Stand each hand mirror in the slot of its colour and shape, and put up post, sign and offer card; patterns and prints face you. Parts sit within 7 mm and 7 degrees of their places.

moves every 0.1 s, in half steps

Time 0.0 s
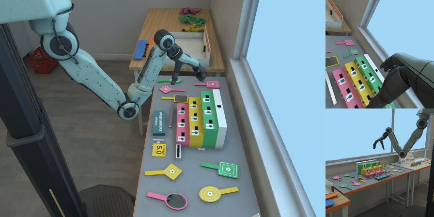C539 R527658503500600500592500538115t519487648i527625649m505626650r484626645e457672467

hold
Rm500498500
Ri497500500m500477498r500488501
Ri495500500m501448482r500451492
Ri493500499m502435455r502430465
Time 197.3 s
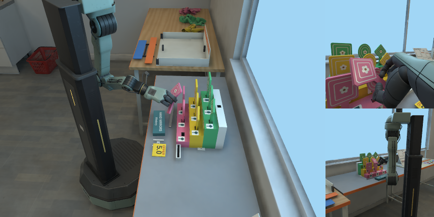C539 R513707520571569514553460425007t522537629i525573631m508554576r487552567e398710592

R504500437520528491500
R505502438521528488500
R505504440521528488500
R507506444521528488500
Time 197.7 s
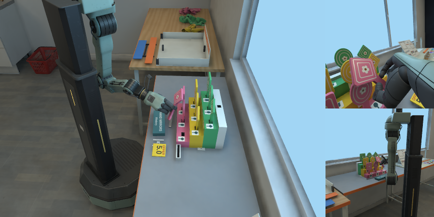C539 R514707506580560509532470410007t522537629i525573631m508554576r487552567e403712588

R511506447522528485500
R517508450521526484500
R521510455520526482500
R523510459520524482500
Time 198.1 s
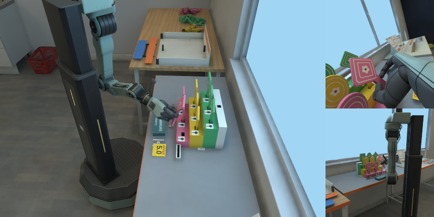C539 R518708494588548501511483402007t522537629i525573631m508554576r487552568e406713584

R528512465519522480500
R535516471518522476500
R538526478518518476500
R538534487515512480500
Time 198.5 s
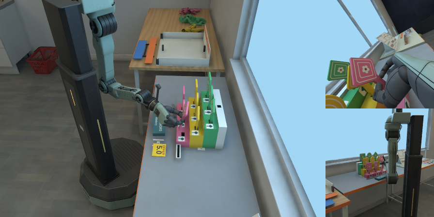C539 R526712488594532494495497400007t522537629i525573631m508554576r487552568e409714578

R531538495509508485500
R518532501505504491500
R505520502t502509496i501490495
R501508502t502508497i501492496
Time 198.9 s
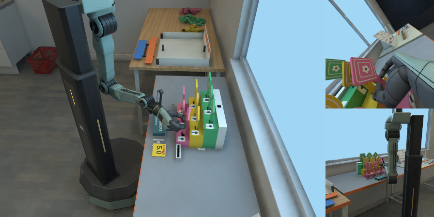C539 R530718488596527493492500400007t523537629i524572631m508554576r487552567e410714577

Rt502505498i501495497m500501499
Rt501505498i501495498
hold
R497498499498498501500
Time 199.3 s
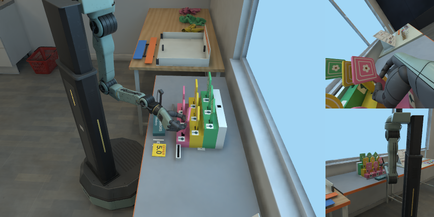C539 R530718488596528493492500400008t523537629i524573631m508555575r487552567e410714577

R495496498495494503500
R495498498495494503500
R497502497
R499508498
